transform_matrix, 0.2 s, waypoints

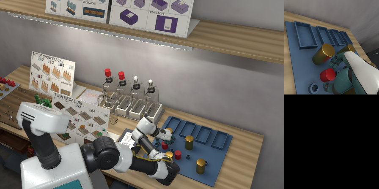R 296 -556 48, 0 0 -100, -17 -99 0, 47, tips 15 16 124, 24 78 125, 6 78 125, -10 40 66, -22 39 59. Base. Camera -673 -129 1328, 72 -24 -65, -38 -92 -8
matrix: 0.986 -0.166 -0.002 0.296 -0.166 -0.986 -0.002 -0.556 -0.002 0.002 -1.000 0.048; gripper: 0.047; thumb: 0.015 0.016 0.124; index: 0.024 0.078 0.125; middle: 0.006 0.078 0.125; ring: -0.010 0.040 0.066; little: -0.022 0.039 0.059
base: 0.000 0.000 0.000

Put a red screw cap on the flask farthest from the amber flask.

matrix: 0.986 -0.166 -0.002 0.296 -0.166 -0.986 -0.002 -0.557 -0.001 0.002 -1.000 0.047; gripper: 0.038; thumb: 0.015 0.021 0.124; index: 0.024 0.073 0.125; middle: 0.006 0.073 0.125; little: -0.021 0.039 0.059
